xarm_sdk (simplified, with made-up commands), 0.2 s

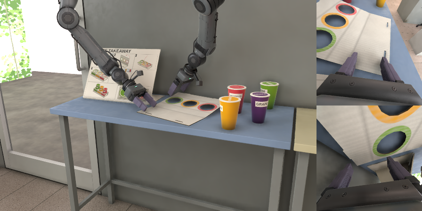R 367 -52 50, -4 57 -82, -100 -7 0, 94. L 155 -66 21, 15 -80 -58, -98 -19 0, 64. Base. Camera -711 -1023 411, 67 69 -29, 71 -70 -3
right.set_servo_cartesian([367.0, -51.9, 49.9, -179.9, 34.9, -85.8])
right.set_gripper_position(847)
left.set_servo_cartesian([155.4, -66.4, 20.7, -179.9, -54.3, -79.4])
left.set_gripper_position(579)
base.move(0.0, 0.0, 0.0)

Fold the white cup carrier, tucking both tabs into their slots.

right.set_servo_cartesian([365.2, -49.3, 45.4, -179.9, 35.0, -85.8])
left.set_servo_cartesian([151.6, -60.5, 6.2, -179.8, -51.7, -79.4])
base.move(-0.2, 0.0, 0.0)
